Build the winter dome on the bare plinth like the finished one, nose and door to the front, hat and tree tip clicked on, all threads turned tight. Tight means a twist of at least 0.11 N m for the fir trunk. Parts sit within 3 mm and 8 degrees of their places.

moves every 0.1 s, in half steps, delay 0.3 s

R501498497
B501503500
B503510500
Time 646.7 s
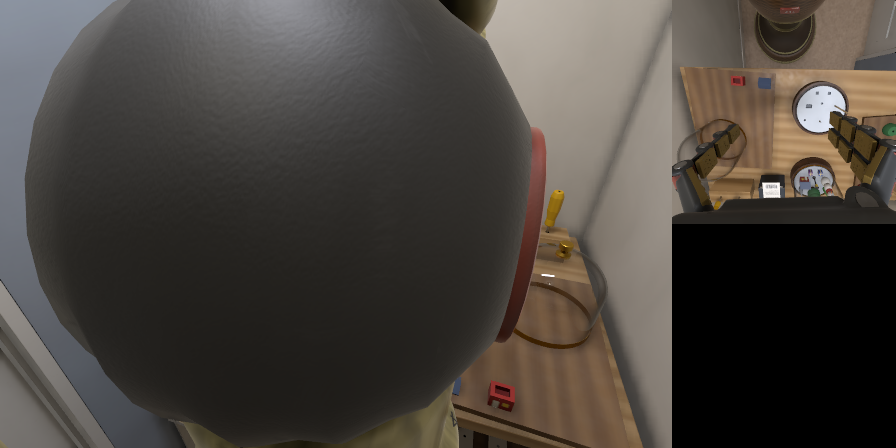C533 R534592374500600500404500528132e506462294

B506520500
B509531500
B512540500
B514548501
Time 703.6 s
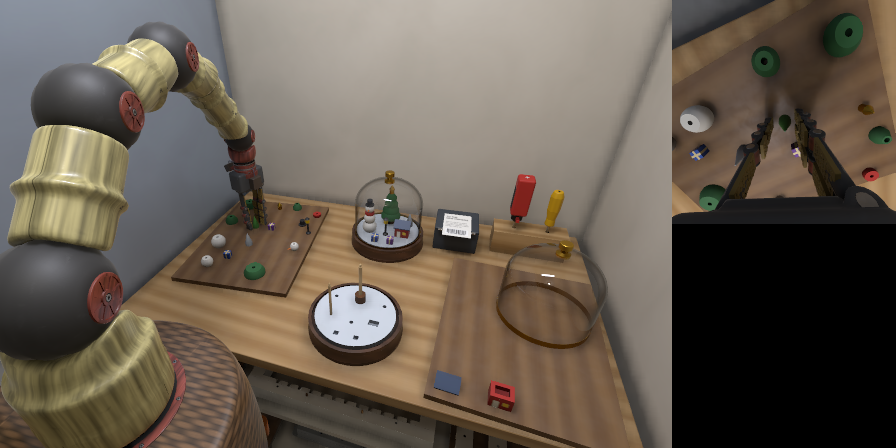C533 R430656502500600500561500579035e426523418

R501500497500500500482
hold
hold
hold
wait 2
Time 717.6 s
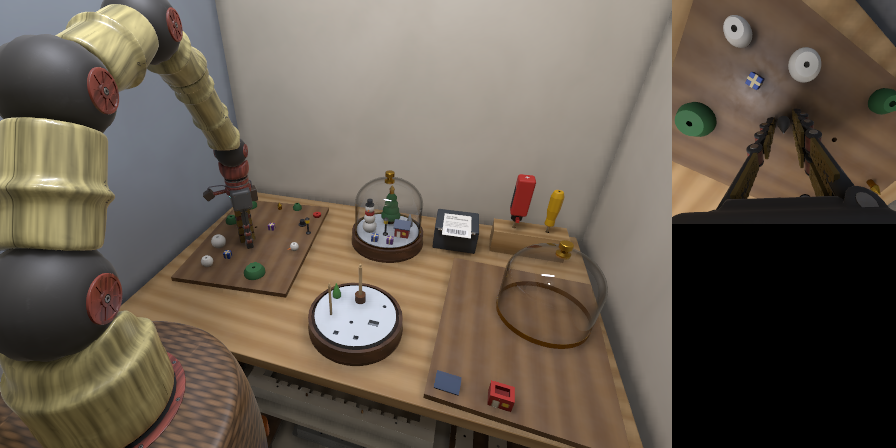C533 R430657478500600500464500593020e426511407

R501496497500500500496
hold
hold
hold
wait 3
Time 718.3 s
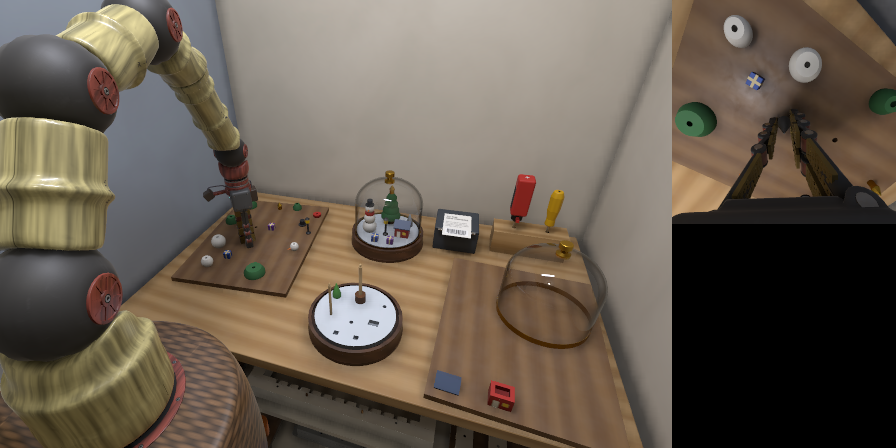C533 R429657478500600500464500593019e426510407

hold
hold
R503496497
hold
R503496497
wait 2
R501480497500500500490
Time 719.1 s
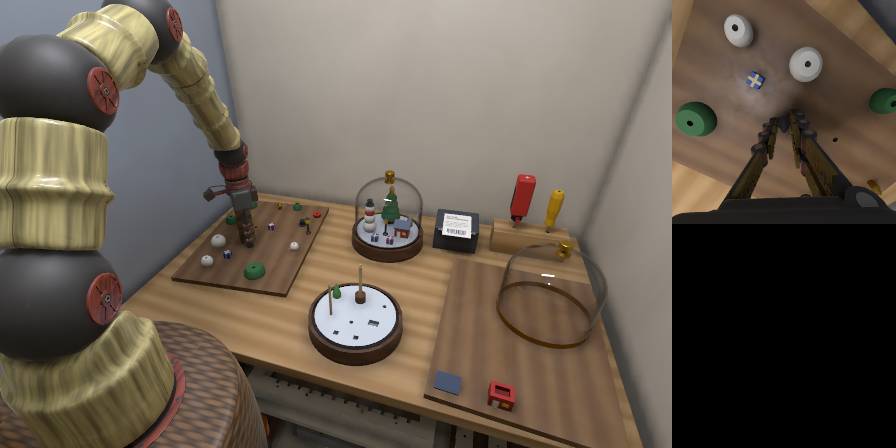C533 R430657478500600500464500593019e426510407

R503460497
R513434490
R527418477
R546418461500502500500
R562428448498506501500
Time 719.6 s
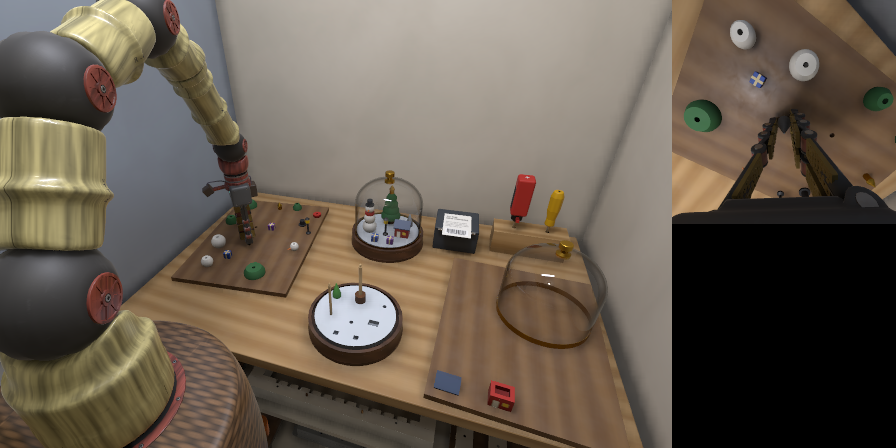C533 R430652478500600500464500593019e426508406

R574444440498508501500
R580454435498508501500
R583464431497508499500
R585468431499510498500
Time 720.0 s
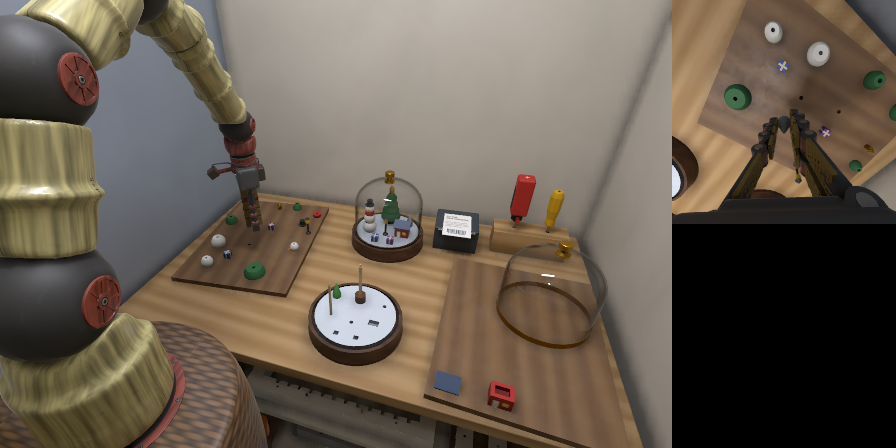C533 R441636469500600501466499594019e430496395

R584472429499508498500
R586472428499508498500
R587472430497508499500
R587472430497508499500
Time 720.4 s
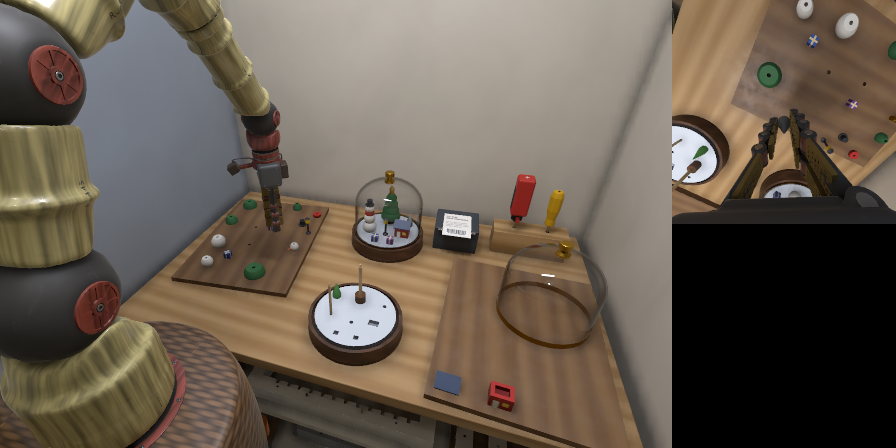C533 R458629455499600501473499596019e438487384

R587474430497508499500
R585474431499508498500
R585474431499508498500
R584472429499508498500
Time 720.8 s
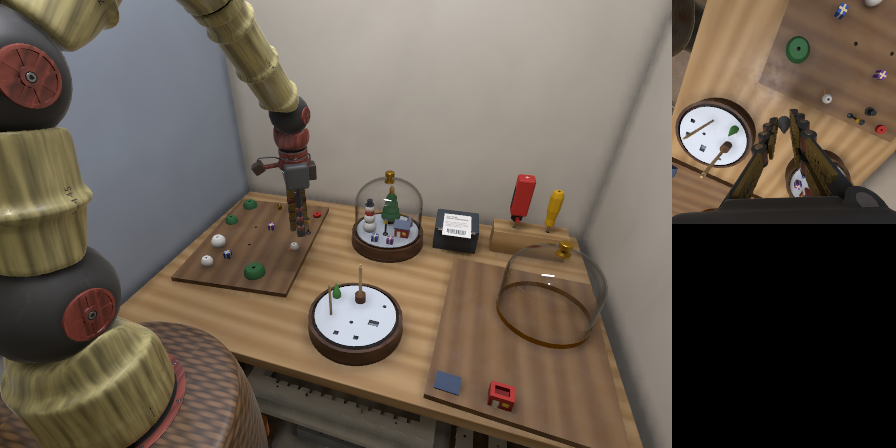C533 R478623438499600500479499598019e446481371

R586474428497508499500
R587476430497508499500
R588482432499508498500
R587490430499510498500
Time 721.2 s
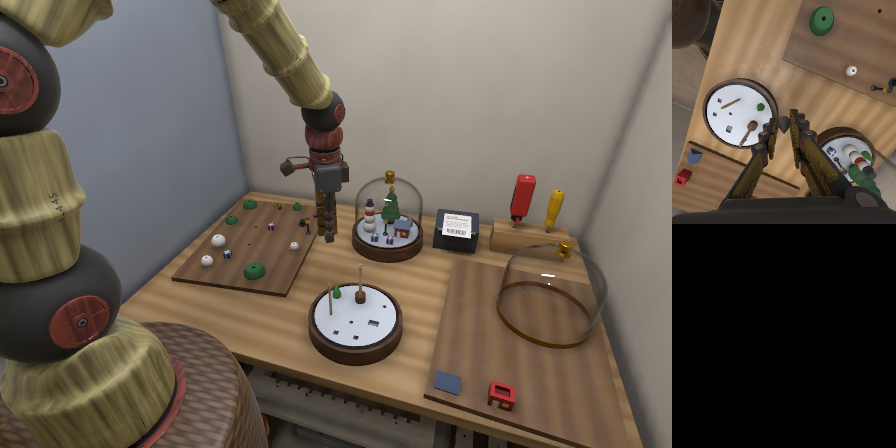C533 R496618424499600501485499599019e452477362

R582508430499508498500
R576528435499506498500
R555562453
R533588472
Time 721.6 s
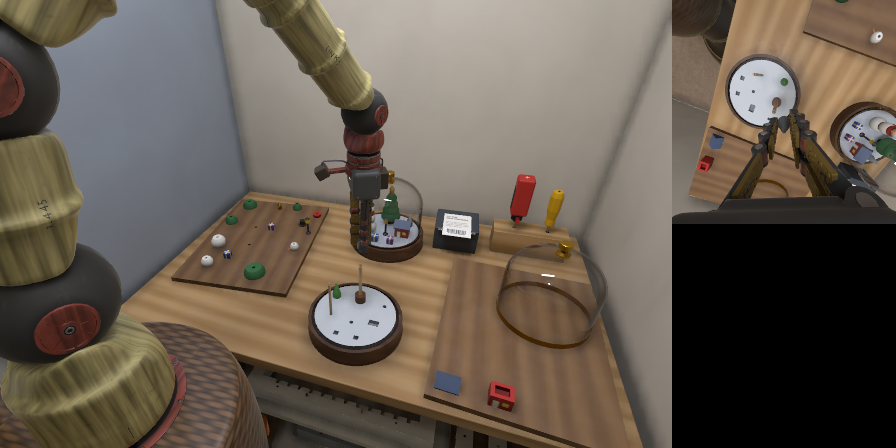C533 R513616411499600501491499600019e457477356

R512600488
R500596496
R497572497
R497546497
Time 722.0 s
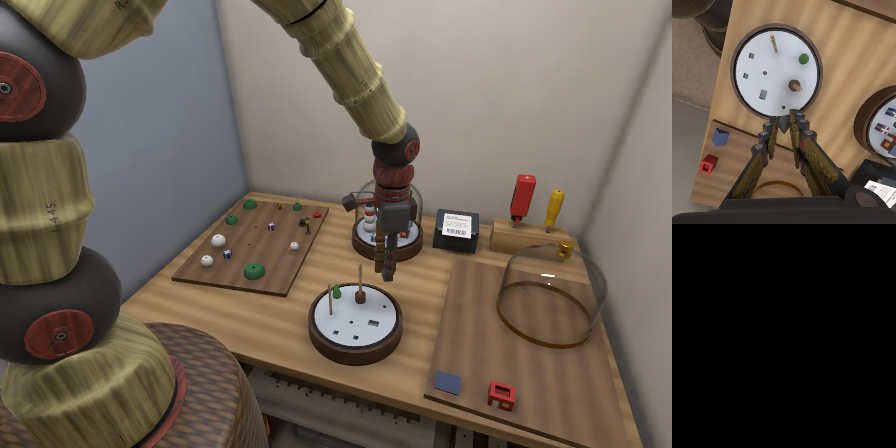C533 R523633402499600500492500600019e470486359

R497520499
R497506499500502500500
hold
R497498499
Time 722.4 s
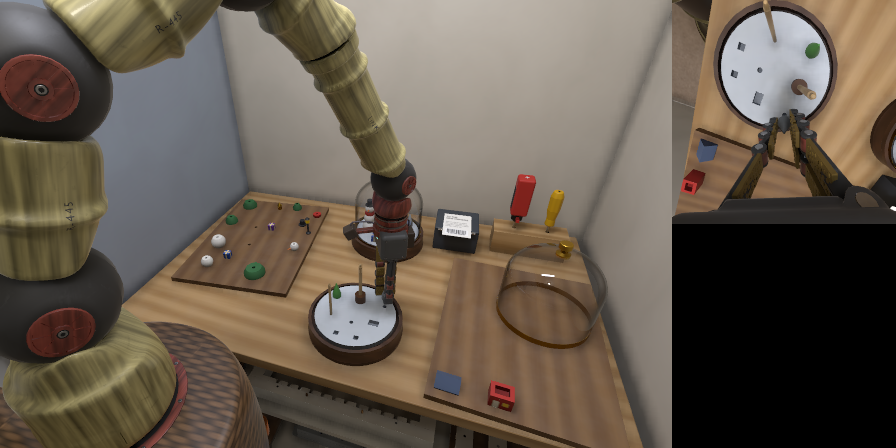C533 R523644402500600500492500600019e474491362

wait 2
R496498500
hold
R495496498
hold
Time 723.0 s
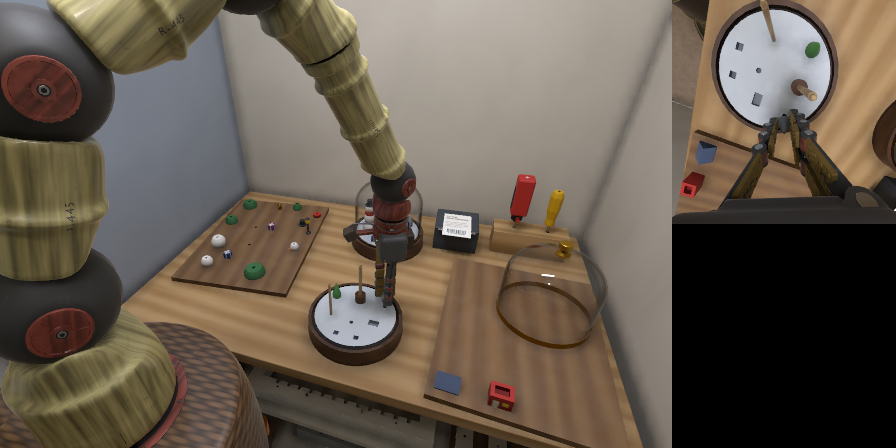C533 R523645402500600500493500600019e475492363

hold
R497498499
hold
hold
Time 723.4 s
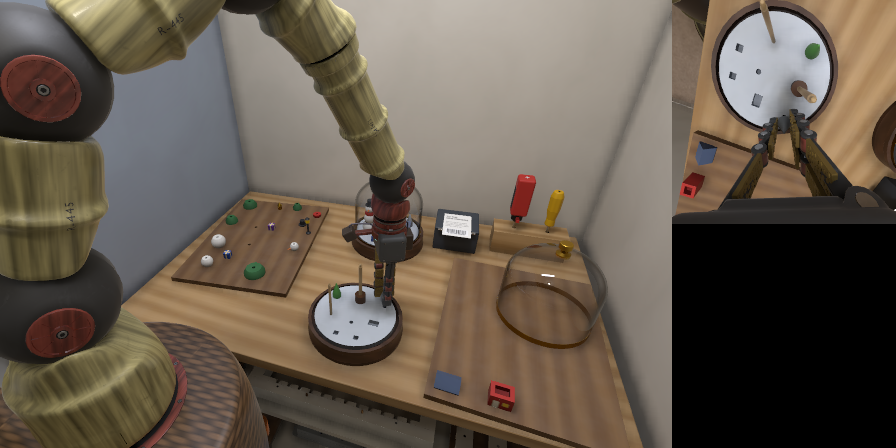C533 R523645402500600500493500600019e475492363

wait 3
R497504499
R497510499
R497514499
R499512498
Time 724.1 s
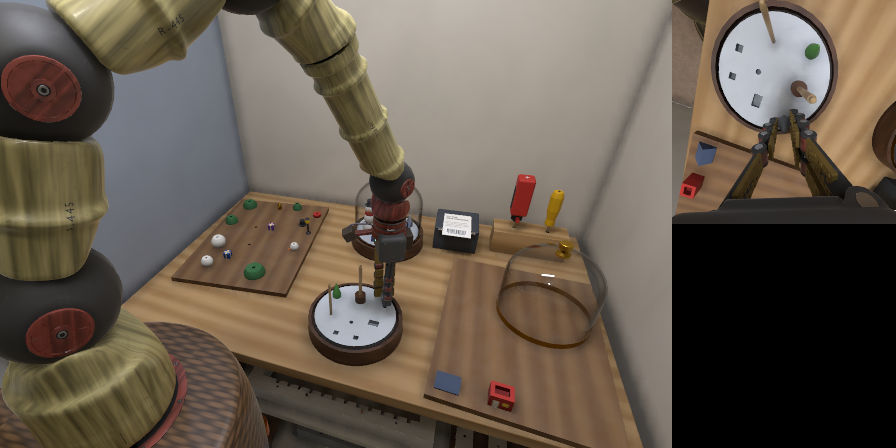C533 R523645402500600500493500600019e475492363

R497512499
R497510499
hold
R497500499
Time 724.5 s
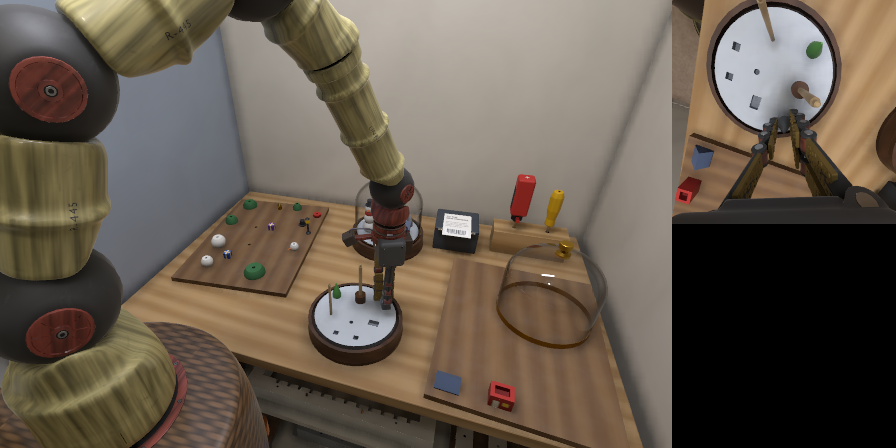C533 R523649402500600500493500600019e477495365

hold
hold
R498496496500500500510
R498496496500500500509
R497496499
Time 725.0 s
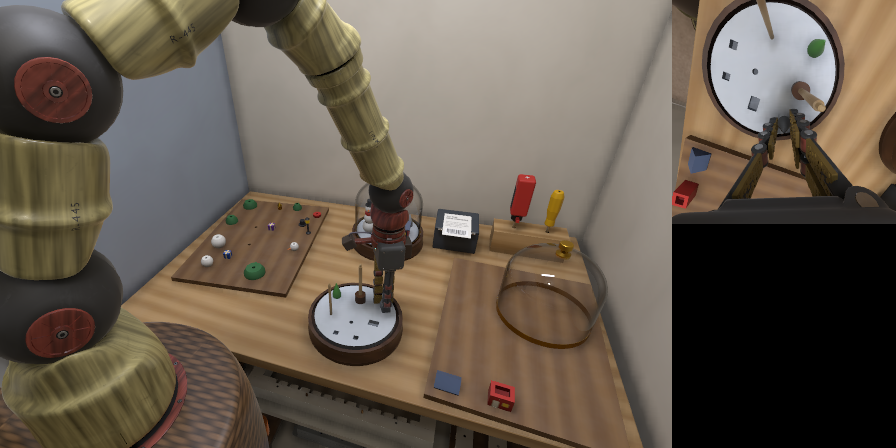C533 R523650402500600500493500600019e477495365

hold
hold
hold
hold
R499498498
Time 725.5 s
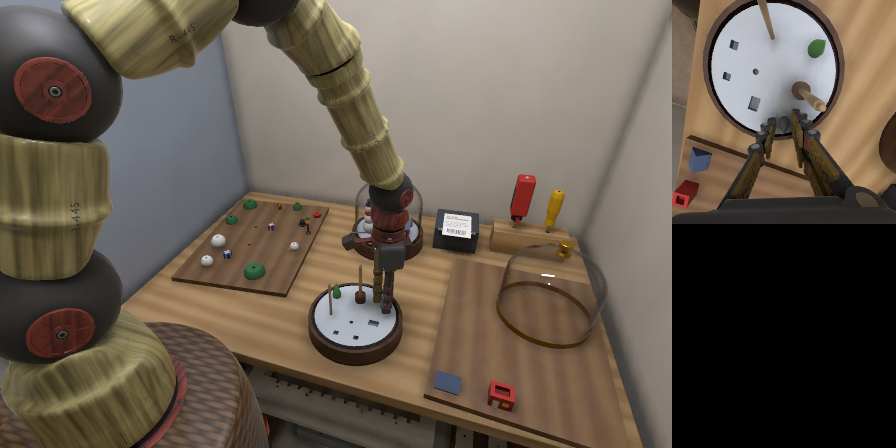C533 R523650402500600500493500600028e477495365

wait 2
R497482499
R497462499
R499434498
R497412499
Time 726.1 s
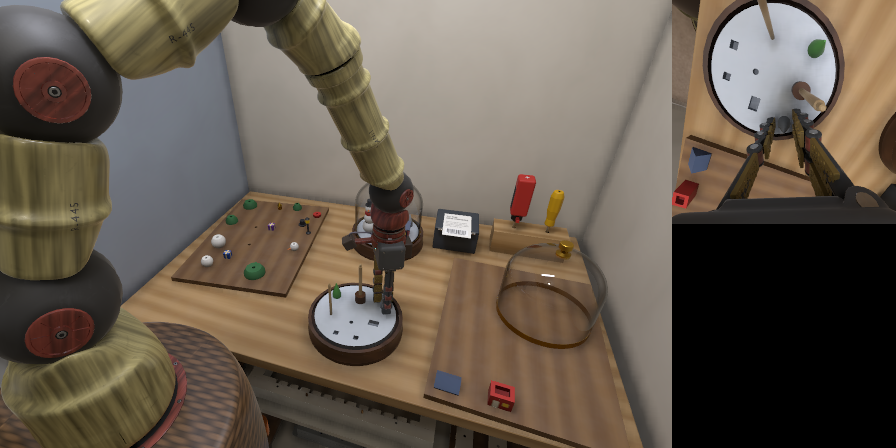C533 R523649402500600500493500600028e477495364

R494396501
R487394506500500500540
R464410517498500501540
R436430533498500501540
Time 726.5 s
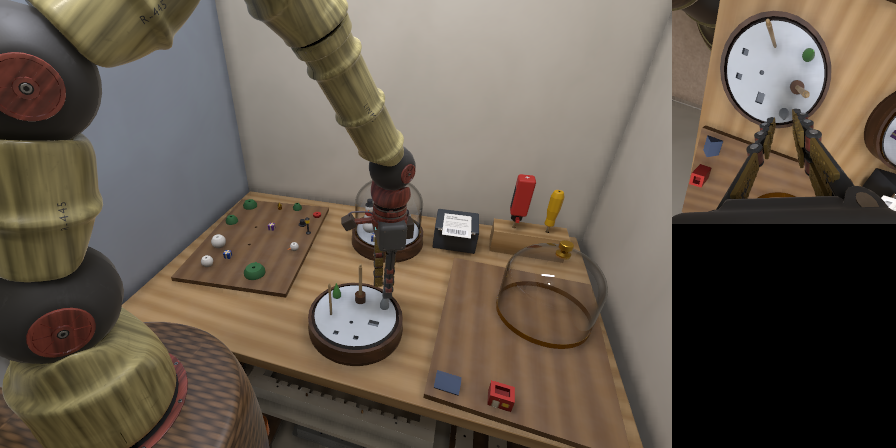C533 R522633402500600501493499600028e469485359

R414460543498498501540
R405484548500498500540
R401504547501498502500
R401512547501498502500
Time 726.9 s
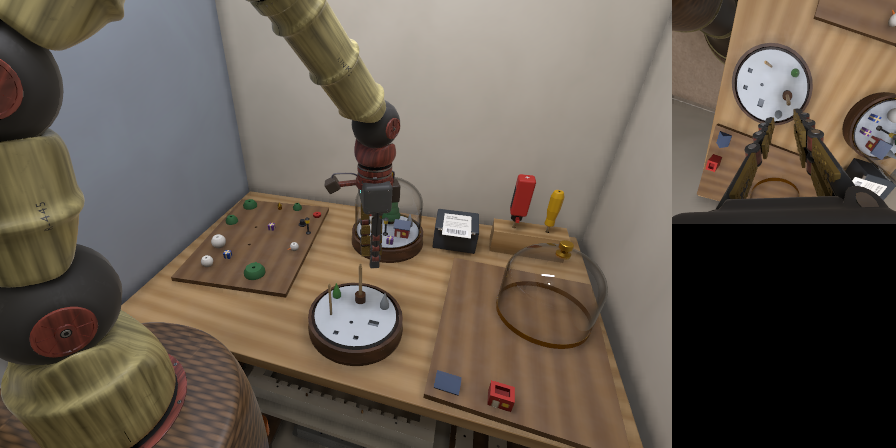C533 R513618407501600500493500600035e460478355

R402518545
R403520547501498502500
R403522547
R403524547501498502500
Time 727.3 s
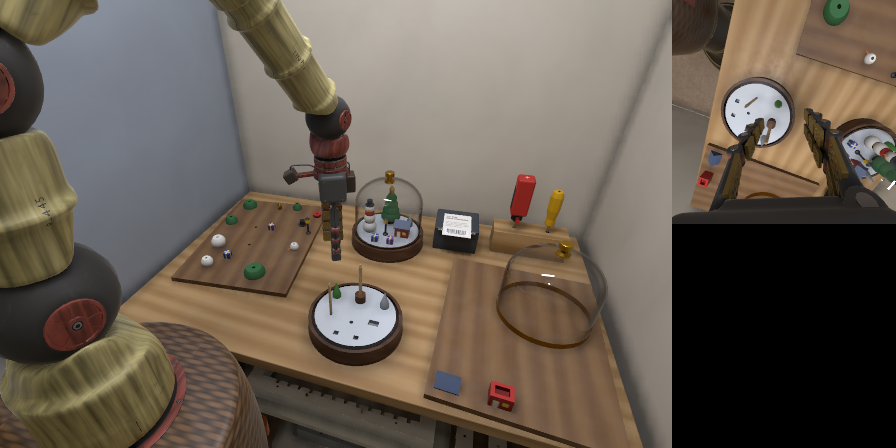C533 R490620419501600500492500600072e449476359

R404524546
R404524546
R404528546503498501500
R406532545
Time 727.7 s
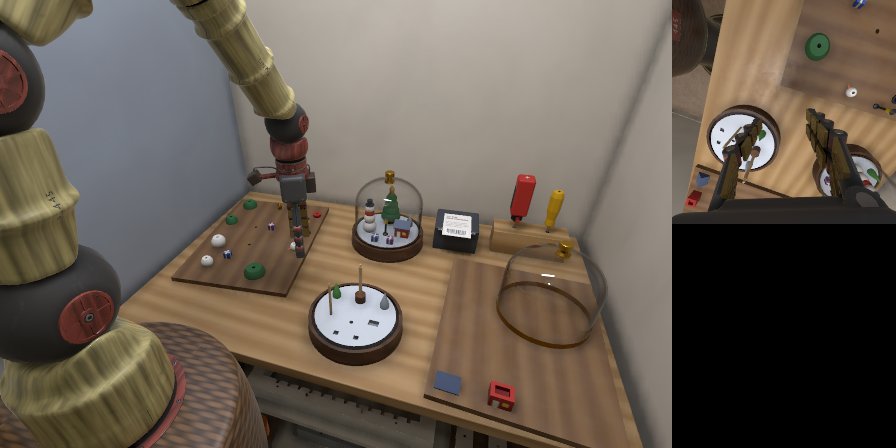C533 R472625428501600499490501600071e443477364

R412542542501498502500
R419554539
R435568532
R454574521
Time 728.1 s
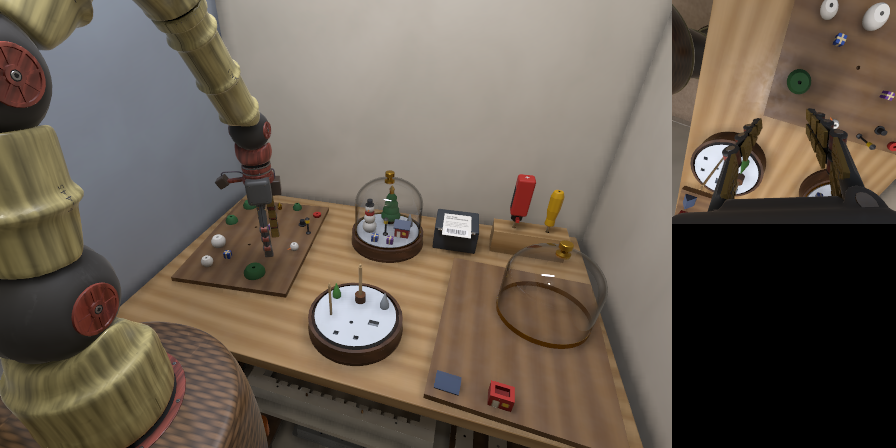C533 R450633439501600499489501599071e434482375

R478562510
R494544501
R500520496
R500506496
